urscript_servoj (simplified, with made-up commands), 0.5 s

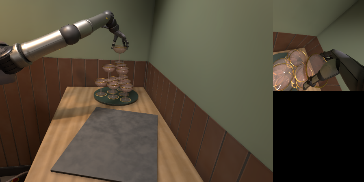R joints 121 34 71 48 -88 -75 30, 657 -280 352, -2 1 -100, 95 -30 -2, 81, tips 12 -11 103, 18 89 104, 3 88 105, -11 85 103. Torso joints 824. Base. Camera -222 -1047 525, 77 52 -37, 59 -80 8
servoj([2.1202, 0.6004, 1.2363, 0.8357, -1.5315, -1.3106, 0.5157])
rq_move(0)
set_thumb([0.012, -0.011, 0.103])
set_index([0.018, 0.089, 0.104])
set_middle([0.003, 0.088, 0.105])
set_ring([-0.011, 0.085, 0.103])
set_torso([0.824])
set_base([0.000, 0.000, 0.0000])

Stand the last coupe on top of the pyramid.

servoj([2.1033, 0.5518, 1.2315, 0.8022, -1.5244, -1.2983, 0.5321])
rq_move(28)
set_thumb([0.012, 0.023, 0.107])
set_index([0.016, 0.070, 0.108])
set_middle([0.003, 0.076, 0.106])
set_ring([-0.010, 0.080, 0.103])
